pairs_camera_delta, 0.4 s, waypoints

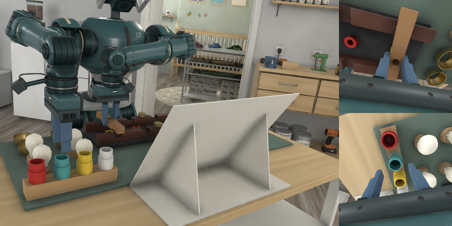R -249 66 751, -10 95 30, -56 -30 77, 54. L -198 26 1079, -10 95 30, -82 9 -57, 24. Base. Camera 444, 10 -95 -30

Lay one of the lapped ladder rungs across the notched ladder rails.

R: position x=+0 y=+0 z=+0 rotation rx=+0.0 ry=+0.0 rz=+0.1 | L: position x=-1 y=+3 z=+0 grip=-24 | base forward=+0 left=+0 turn_left=+0.0
